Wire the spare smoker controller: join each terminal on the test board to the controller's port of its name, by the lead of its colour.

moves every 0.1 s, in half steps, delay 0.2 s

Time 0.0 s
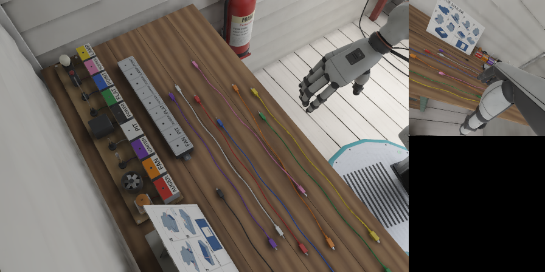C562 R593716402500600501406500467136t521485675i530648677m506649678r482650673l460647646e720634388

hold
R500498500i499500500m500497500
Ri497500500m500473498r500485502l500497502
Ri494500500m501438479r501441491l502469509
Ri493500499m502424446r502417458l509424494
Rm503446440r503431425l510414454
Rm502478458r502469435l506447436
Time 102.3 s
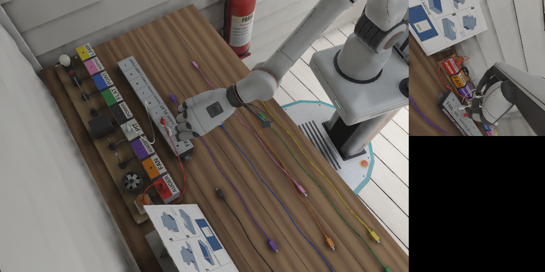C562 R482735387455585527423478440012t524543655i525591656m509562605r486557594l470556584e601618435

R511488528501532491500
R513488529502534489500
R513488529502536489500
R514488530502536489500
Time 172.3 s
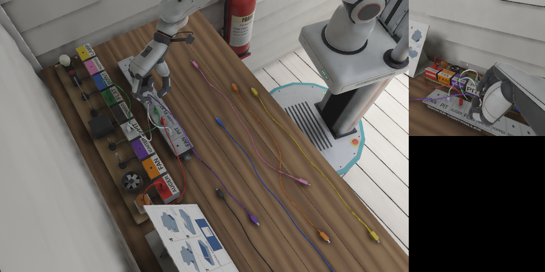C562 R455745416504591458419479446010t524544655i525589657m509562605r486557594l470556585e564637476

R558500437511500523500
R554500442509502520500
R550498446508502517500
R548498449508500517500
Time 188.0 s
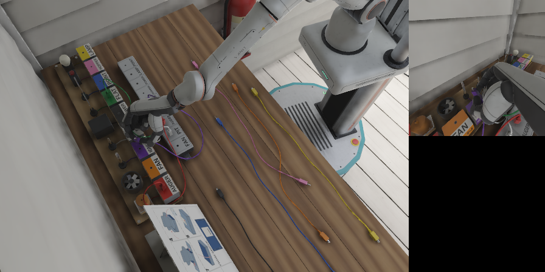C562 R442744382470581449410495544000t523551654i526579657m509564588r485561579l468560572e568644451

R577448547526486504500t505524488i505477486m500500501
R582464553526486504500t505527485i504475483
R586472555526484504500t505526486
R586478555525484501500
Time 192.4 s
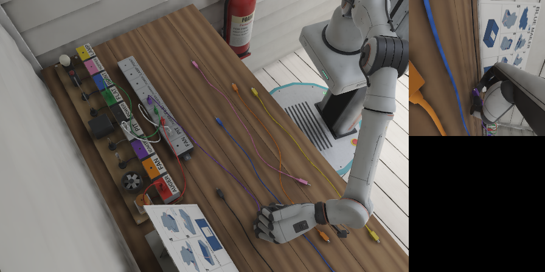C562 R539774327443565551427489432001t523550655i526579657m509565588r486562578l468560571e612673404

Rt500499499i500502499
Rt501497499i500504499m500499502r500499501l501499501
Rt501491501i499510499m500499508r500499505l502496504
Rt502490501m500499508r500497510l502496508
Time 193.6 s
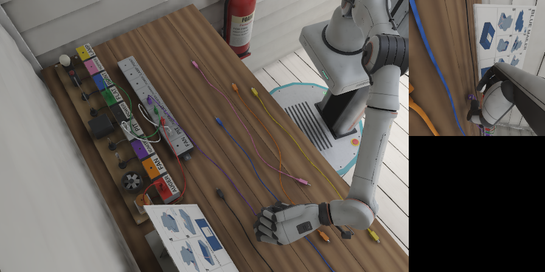C562 R541766324443565551427489432015t525540655i524591657m509562605r486556592l469556583e614671404

R504488498m500500501l501499501
R502494501
hold
hold
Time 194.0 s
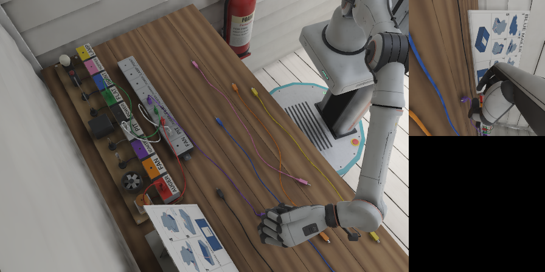C562 R542764322443565551427489432012t524543655i524591657m509561605r486557594l470555584e614670404

R497486505t500501500i500498500
R495474509497502501500t501502499i501496499m500500499r500500499
R491460511493502503500t500501500i500498500m499500500r499500500
R488456512493498507500t500503499i500496498m500500499r500500499
R491466511490492517500t500507498i501493497m500500496r500500496l500501497
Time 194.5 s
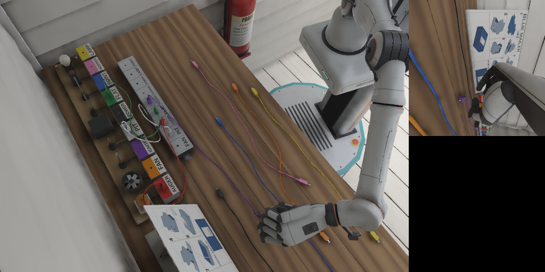C562 R541759324443565550427487433009t525544654i525588656m509561605r486557593l470555584e614666406

R496482510485486524500t500500501i500501500m500501501r500500501l500500501
R500490507483482525500l500500501
R499492506481478523500i499504502
R499494506481476519500t500498500m500500501
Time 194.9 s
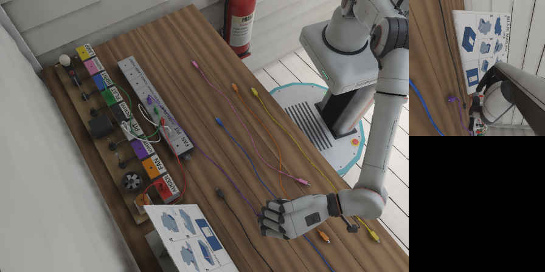C562 R539753324429560537437469429007t524546654i525588656m509562605r486557593l470555584e615658409

R498492508479474515500
R496492510478474510500
R495494509479472504500
R495494509478472498500
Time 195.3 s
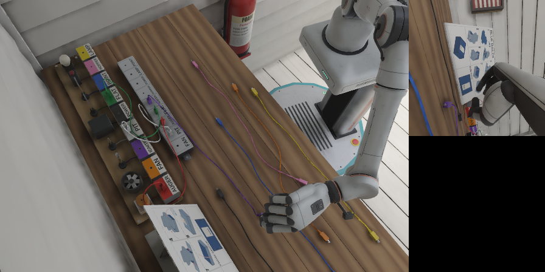C562 R538752324418555515454453425010t524545654i525589657m509562606r486557594l469555584e615652413

R495492509475474494500
R492494509476474490500
R490496508477474488500
R490498508479476485500
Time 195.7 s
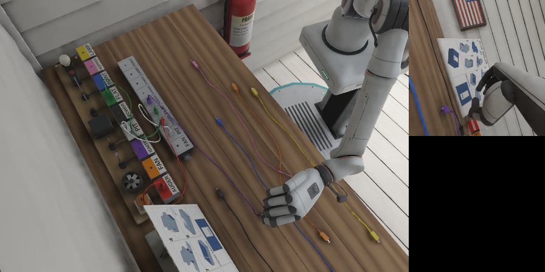C562 R537751324420558485470439427010t524545654i525589657m509562606r486557594l469555584e610646418

R490498508478476482500
R492500509479476480500
R492502509480478476500
R491504506481478474500
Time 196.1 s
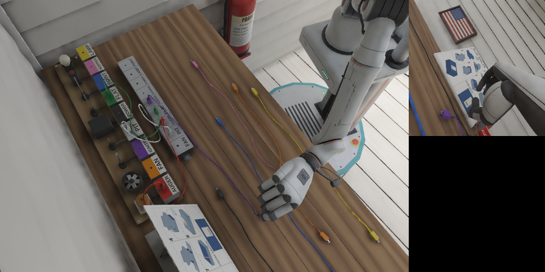C562 R536751324433563461475431432010t524545654i525589657m509562605r486557594l469555584e602643423

R492506505483478473500
R492504505483478473500
R492504505485478472500
R494506506487480471500
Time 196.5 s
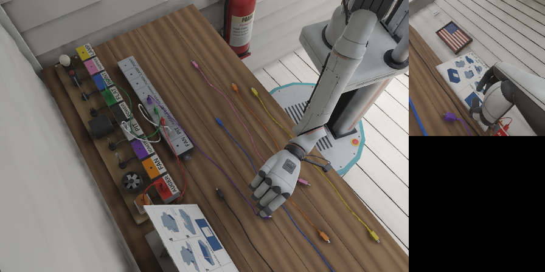C562 R535753324453568443472428437010t524545654i525589657m509562606r486557594l469555584e594642427

R492504505489480472500
R492504505490478470500
R492504505491478469500
R493504503493478470500
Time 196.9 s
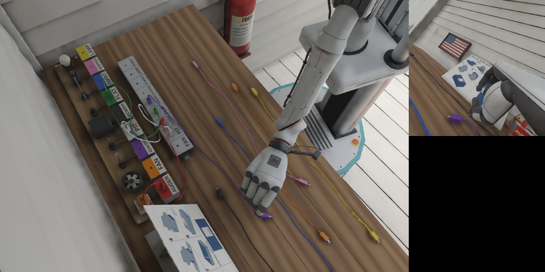C562 R535755324479570432466429438010t524545654i525589657m509562606r486557594l469555584e585644431

R493504503494478471500
R493504503499478471500
R495506504501476472500
R496504502505476473500
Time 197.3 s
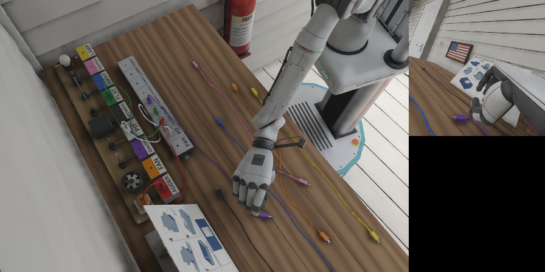C562 R536757324503570428462434435010t524545654i525589657m509562606r486557594l469555584e577648434

R496506502508476475500
R494504501512476477500
R496506502515476479500
R496504502520476482500
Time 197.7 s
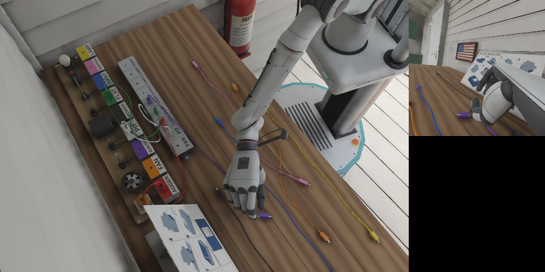C562 R536759324530570435463446425010t524545654i525589657m509562605r486557594l469555584e570654435

R496504502524478487500
R496504502528482489500
R498504503530484493500
R499506502534488498500
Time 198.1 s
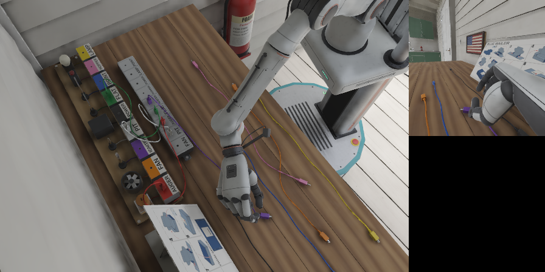C562 R536761326551574457472468410010t524545654i525589657m509562605r486557594l469555584e567660435

R497504501535492500500
R498506503531494503500
R497508505526498504500
R498506503514500504500
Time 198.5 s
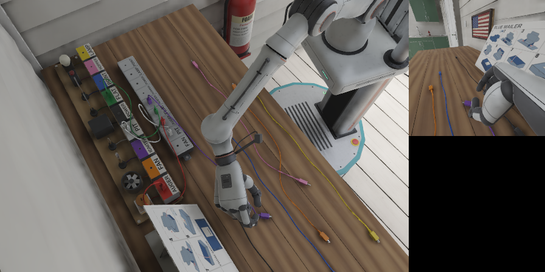C562 R535764327555581479478490403010t524545654i525589657m509562605r486557594l469555584e567663432

R499504502
R500504504
hold
R501498503500500500500
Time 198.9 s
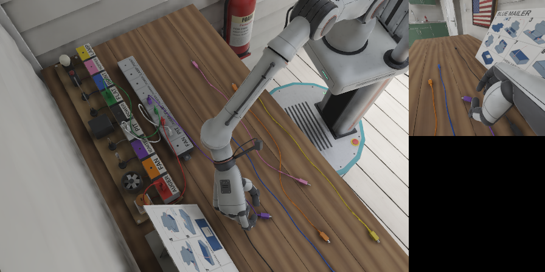C562 R535766328554583487479498402010t524545654i525589657m509562605r486557594l469555584e568664431

hold
hold
R513508498500498500500
R525520497500496500500
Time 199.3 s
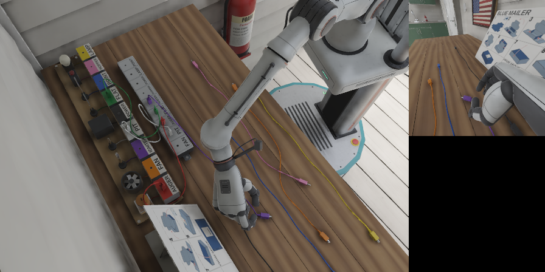C562 R535766328554583487479498402010t524545654i525589657m509562605r486557594l469555584e567664431

R531530496499496502500
R531532496499496502500
R524530499500496500500
R513526498500496500500
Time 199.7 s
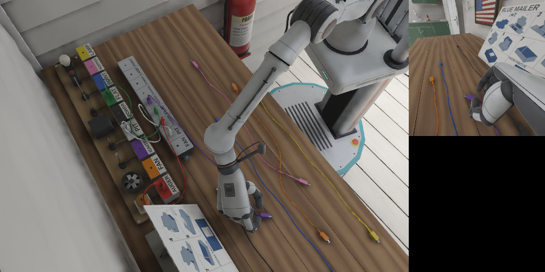C562 R540771326554583488481498402010t524545654i525589657m509562605r486557594l469555584e569666429

R504516500
R503508502
hold
Rt499500501l501500500
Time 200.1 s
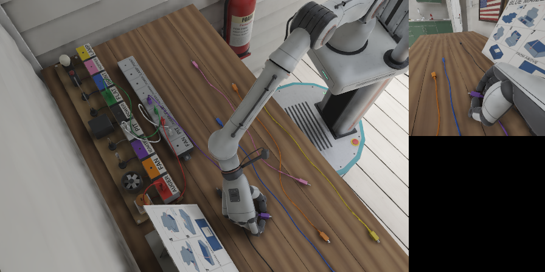C562 R542776326554583490484498401010t525545654i525589656m509562605r486557594l470555584e568668427

hold
hold
Rt499505500i501495500
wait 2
Ri500495500
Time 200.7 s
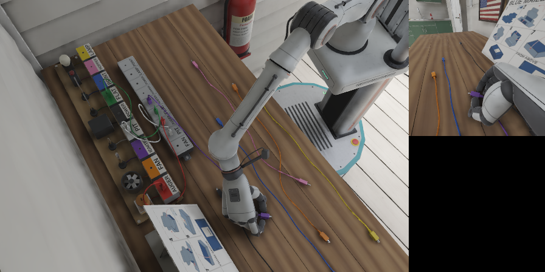C562 R542776326554583490484498401005t526548654i526585656m509562605r486557594l470556584e568669427

hold
Rt498502501i500495501
Rt499500500i500499499m500500499r500500499
Rt499503499i501496498m500500496r500500496l500501497
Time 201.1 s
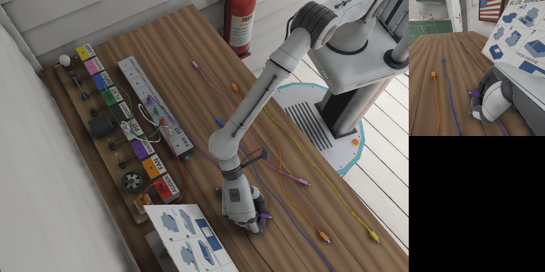C562 R542776326554584490483498401002t526549654i526582657m509562605r486557594l470555584e568668427

R502506504t499504499i501496498m500499495l501500496
Rm500500495r500500496l501501496
Rm500500495r500500496l501501496
Rm500500496r500500496
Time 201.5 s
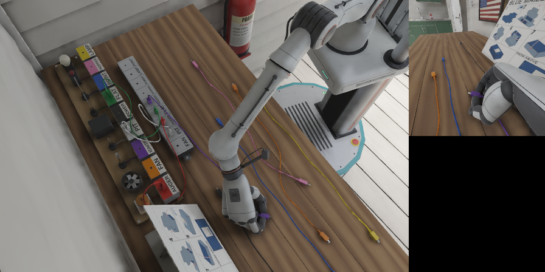C562 R542776326554583490484498401001t526549654i526581656m509561600r486557590l470556581e568669427

Rm500500496r500501496l500501497
Rt499506498i501494497m500501496r500501497l500501497
Rt500512495i502489494
R502502504t501518492i503483490m500501497r499501497l500501498
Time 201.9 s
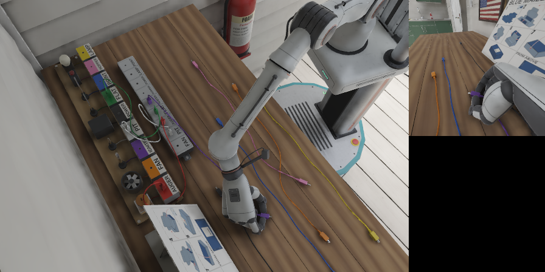C562 R542776326554583490484499401001t526549654i526581656m509562596r486557586l470558577e568669427

R502496504m500501497l500501498
R502486504m500501497r500501497l500501498
R501472503r500502497l500500498
R501464503t501513495i503487493m500501498l500501498
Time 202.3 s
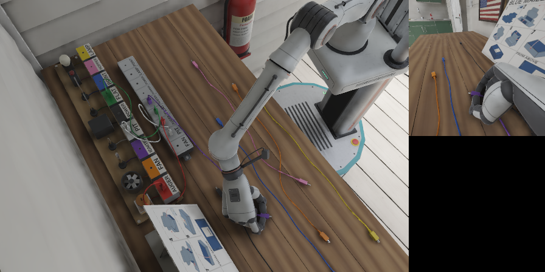C562 R542776326554583490484499401000t525551653i526580656m509564591r486558582l469559574e569668428

R501472503t500508497i502491496m500501497r500502498l500501498
R501484503t500507498m500500498
Ri501491496r499502499
Rm500500501
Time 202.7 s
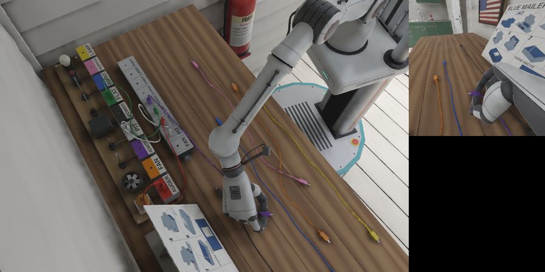C562 R542770326554583489483498401000t525551654i526581657m509565588r486560579l469560572e569664429

hold
hold
hold
R501484503496500502500t501509496i502490494l501499501
R498468503494500506500t501511495i502488493
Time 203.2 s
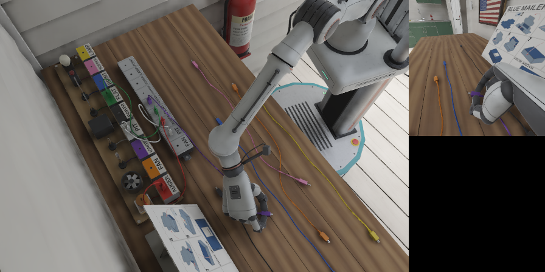C562 R542770326554583490483498401001t525551654i526580657m509565589r485562579l468560572e569664429

R488448509488498512500
R477432514481498519500t501512495
R468422518477498526500
R465424519478498529500
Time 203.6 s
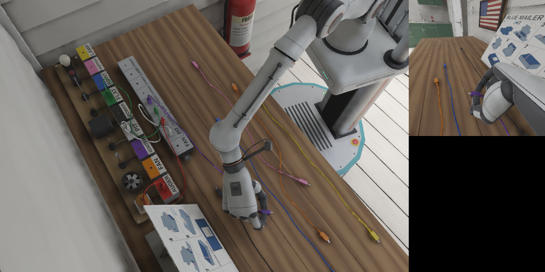C562 R539760327547587482485488402000t525551654i526580657m509565589r485562579l469559572e571656433

R459436522479500530500t502513495i503486493
R447446526479502530500t502515493i503484491
R433458532483504532500
R427470535486506531500
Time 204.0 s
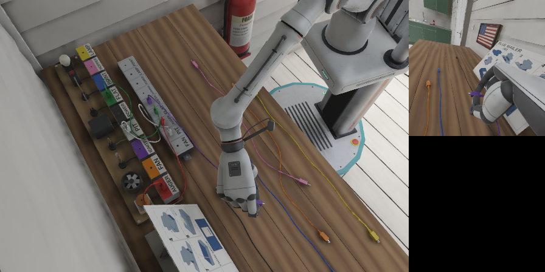C562 R528746331526591467490469406000t525551654i526580657m509565589r485562579l469559572e575644441

R424480536489508533500
R421490536491508534500
R420494538494508536500t502513495i503486493m500500499l500500499
R418496539496510537500t502515493i504484491
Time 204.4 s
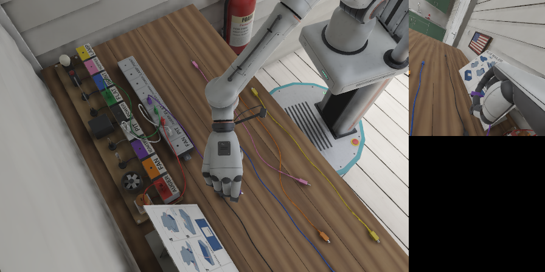C562 R512741337503591459494459409000t525551654i526580657m509565589r485562579l469559572e574640447

R421496536499510537500t502513494i503486492
R421498536501508536500t502515493i502484490l501500500
R420498538503508537500t502517492i500481489m500500501
R421498541506510536500t502520490i501479487l501500501
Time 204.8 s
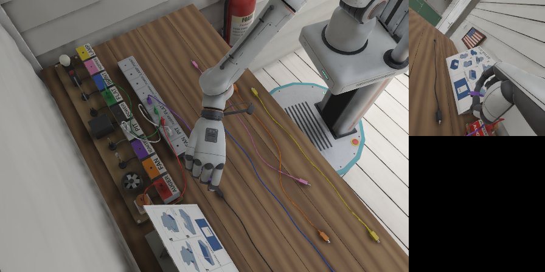C562 R492741344476587457499456410000t525551654i528580657m509565588r485562579l468559571e572639450

R423498542509510536500t503523488i500477485
R423496545511510535500t504525487i502475483
R426496548513510536500
R426498551514510534500
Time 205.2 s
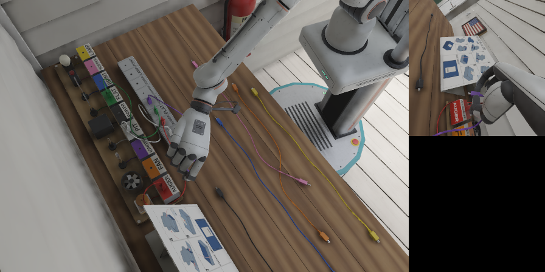C562 R473740354451579464505461408000t525551654i527580657m509565589r485562579l469559572e570640453

R427500554517510534500t504525486
R428500557518510532500
R431500559519510530500
R432504557522508530500
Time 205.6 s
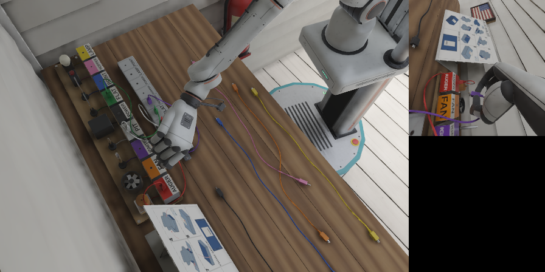C562 R453740367428566479506475403000t524552654i526580657m509565589r485562579l468559572e567642455

R443518547521506523500
R456532537518506516500
R475536522511504509500
R492536509506502501500
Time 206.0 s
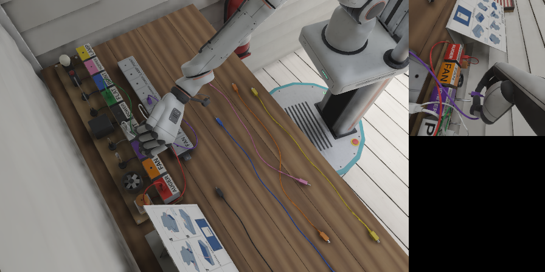C562 R440743378418556490505490401000t524552654i526580657m509565589r485562579l468559572e563646455

R501524503t504524488i505475484
R503510499t503520491i504479488m500500498r500500498l500501499
R503504499t502516493i503483490m500501497r500501497l500501498
Rt502512495i502486492m500500498r500501498l500501499
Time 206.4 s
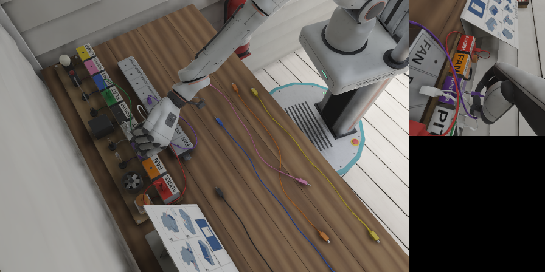C562 R438749380417555494503494400000t524552654i526580658m509565589r485562579l468559572e561649454

Rm500500501l501500500
Rr500499501l501499501
R502498504
R502504504m500499501l501499501
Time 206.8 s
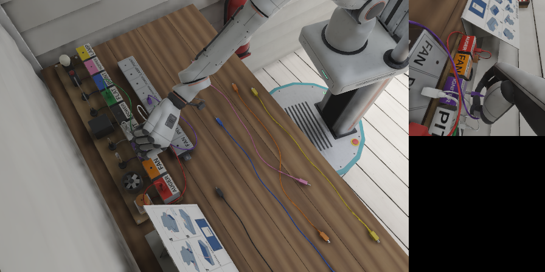C562 R438750380417555494503494400000t524551654i527580658m509565587r485562578l468560570e561650454

R501510503497500501500l501500501
R501516503494500501500
R500518504493500500500
R502518504494500501500
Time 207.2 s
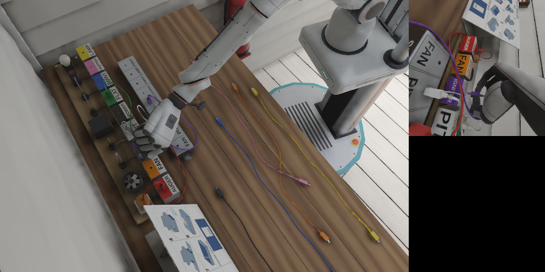C562 R438752380417555493503492400000t524551654i527580658m509564589r486561579l468559571e560651454

R503514502497500501500
R503512502t502515494i502484491
R502512504t503517492i503481489
Rt504520490i504479487
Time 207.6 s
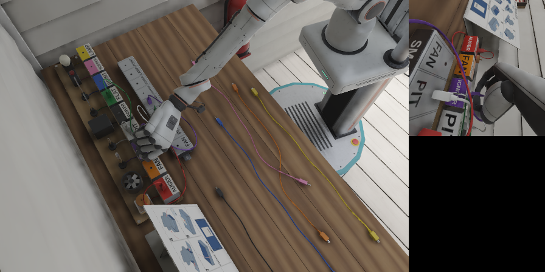C562 R438754380416554491503489401000t524552654i527581658m509564589r486561579l469560572e559653454

Rt504522489i505477485
Rt505524487i506474483
R502506504500500500500t505525486
Ri506473483
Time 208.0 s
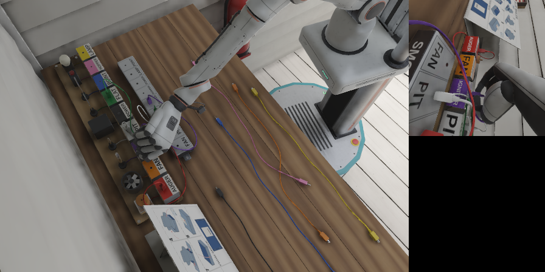C562 R438755380416554491503489401000t523552654i526581658m509564589r486561579l469560572e558653454

R500508504
R500512504496500500500
R499518506493500500500
R499522506493500500500
R501526506492500498500
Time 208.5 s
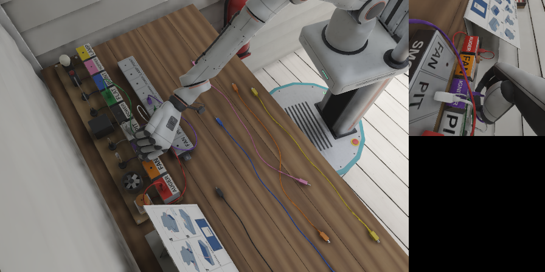C562 R438755380416553489504486401000t523552653i526581658m509564589r486561579l469560572e558654454

R501526506491500499500
R500528504493500500500
R500528504
R500528504499502497500
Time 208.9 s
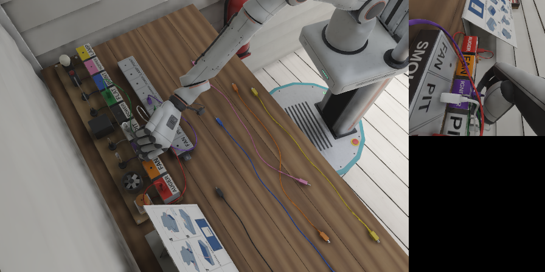C562 R438756380416553486504481402000t522552653i526581658m509564589r486561579l469560572e556656454

hold
hold
R498530503
R498532503498500499500
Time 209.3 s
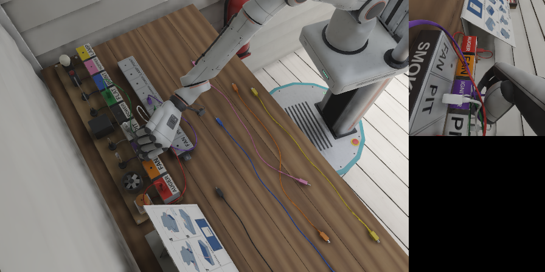C562 R438757380416553486504479402000t521552653i526581658m509564589r486561579l469560572e556656454

R499534502
R499536502
R499536502498500499500
R501536503
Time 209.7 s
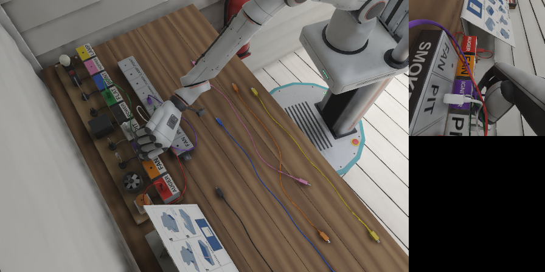C562 R438757380416552485504479402000t520553652i526581658m509564589r486561579l469560572e556657454

R501536503499500497500
hold
hold
R500536500506500499500
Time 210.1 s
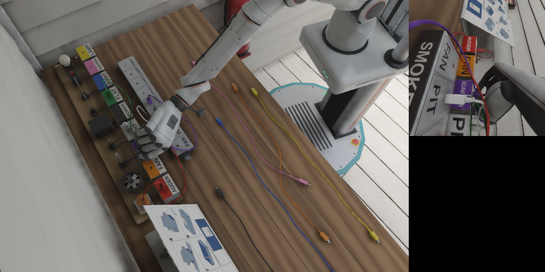C562 R438757380416552485504478403000t519553652i525581658m509564589r486561579l469560572e555657454

R501538498508500498500
R499538497509500496500
R498536499508500495500
R499536502497502493500
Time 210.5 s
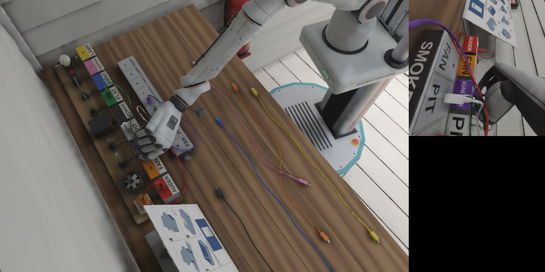C562 R438758380416553487504482402000t519553652i526581658m509564589r486561579l469560572e556656454

R498536503488502493500
R499536506486500496500
R499536509486500501500
R500534507490500505500
